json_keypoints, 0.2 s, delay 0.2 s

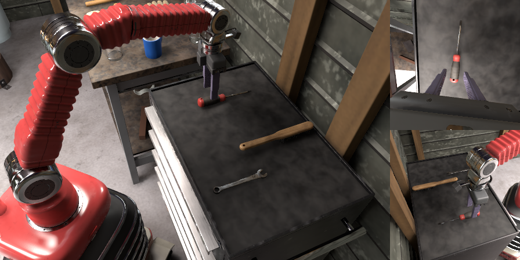R 531 -335 64, 0 0 -100, -74 -67 0, 54. Camera -273 -611 806, 61 26 -75, 38 -92 0
{"arm": {"points": [530.8, -334.2, 184.0, 558.4, -309.9, 63.9, 503.4, -359.3, 64.1]}}

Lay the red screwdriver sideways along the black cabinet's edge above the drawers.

{"arm": {"points": [531.9, -335.2, 161.4, 558.9, -310.5, 41.3, 504.8, -360.9, 41.5]}}
